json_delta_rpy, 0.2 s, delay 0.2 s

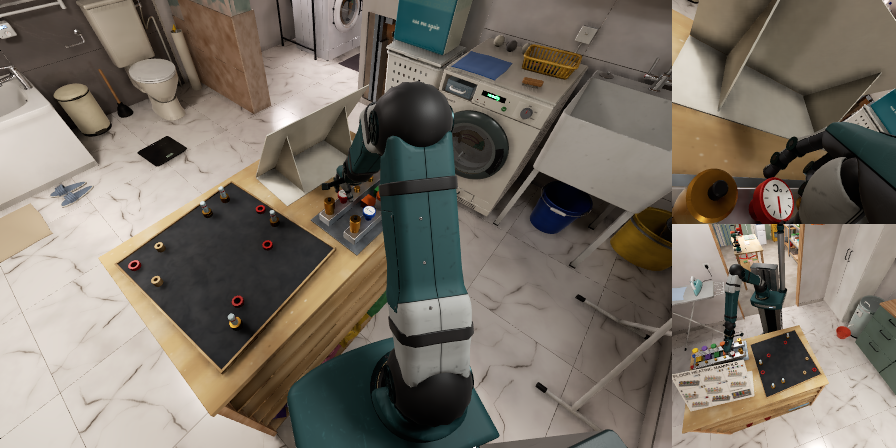R 640 -84 82, 0 0 -100, 99 -17 0, 18, tips -2 24 124, 33 69 126, 7 45 70. Base. Head -18 52. Camera 12 149 778, 59 -19 -79, -31 -95 0

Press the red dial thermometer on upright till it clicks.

{"arm": {"grip": 0.25, "thumb": {"thumb_x": -5.3, "thumb_y": 2.7, "thumb_z": 0.2}, "index": {"index_x": 3.9, "index_y": -1.1, "index_z": 0.0}, "middle": {"middle_x": 0.0, "middle_y": -0.5, "middle_z": 1.4}}}
